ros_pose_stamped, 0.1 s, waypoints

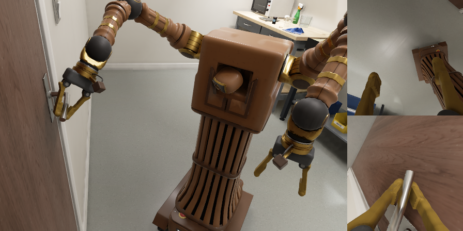R 675 -318 1001, 64 -10 -76, 67 -41 62, 8. L 479 269 923, 0 0 -100, 0 -100 0, 100. Camera 1044 220 1387, -76 -38 -53, -50 86 9
right_pose: {position: {x: 0.6751, y: -0.3178, z: 1.0008}, orientation: {x: 0.798, y: 0.495, z: 0.259, w: 0.225}}
right_gripper: {position: 0.0082}
left_pose: {position: {x: 0.4788, y: 0.2695, z: 0.9234}, orientation: {x: -1.000, y: 0.000, z: 0.001, w: 0.001}}
left_gripper: {position: 0.1000}

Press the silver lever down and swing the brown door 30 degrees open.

right_pose: {position: {x: 0.6673, y: -0.3221, z: 0.9765}, orientation: {x: 0.792, y: 0.543, z: 0.118, w: 0.253}}
right_gripper: {position: 0.0000}
left_pose: {position: {x: 0.4785, y: 0.2689, z: 0.9242}, orientation: {x: -1.000, y: 0.000, z: 0.001, w: 0.001}}
